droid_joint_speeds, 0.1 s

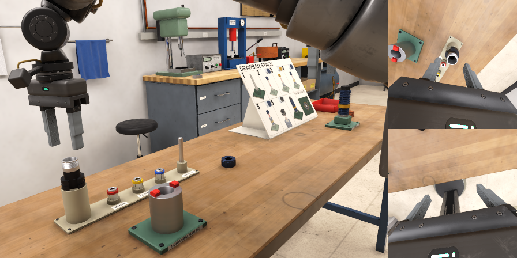R joints 151 18 -115 135 -45 38 -150, 331 -121 1072, 0 0 -100, 0 -100 0, 110. L joints 120 28 -137 65 -73 37 -134, 626 404 979, -1 0 -100, 97 26 -1, 55. Torso joints 651. Base. Camera 46 660 1154, 65 -71 -27, -74 -67 -4

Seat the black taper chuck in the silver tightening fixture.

[-0.01, -0.01, -0.01, -0.01, 0.00, 0.00, -0.01, 0.00, -0.02, 0.01, 0.00, 0.00, 0.02, -0.01, 0.01, 0.50, 0.000, 0.000, 0.000, 0.00]
